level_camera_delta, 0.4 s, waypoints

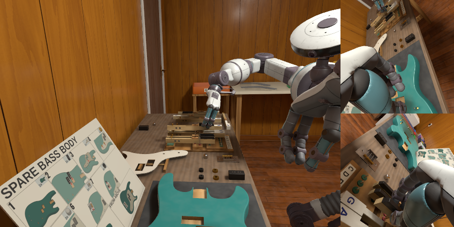R 166 387 1131, -38 93 -4, -15 -10 -98, 6, tips 21 45 153, 33 71 154, 8 71 154. L 256 226 432, -28 94 -19, 22 -13 -97, 20, tips 21 -38 153, 34 -78 154, 9 -78 155. Base. Camera 490, -1 28 96, 100 4 0

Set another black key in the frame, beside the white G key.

R500518500500500500494t503521493i498490496m499490495 L500500500500500500501t500500500i500500500m500500500 B500500500
